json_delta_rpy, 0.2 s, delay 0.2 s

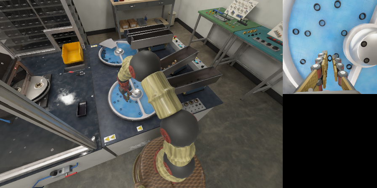R 604 106 61, 0 0 -100, 31 -95 0, 12. Base. Camera 48 169 902, 55 -20 -81, -33 -94 0

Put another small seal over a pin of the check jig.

{"arm": {"position": {"x": -1.2, "y": -0.2, "z": 1.1}, "grip": 0.08}}
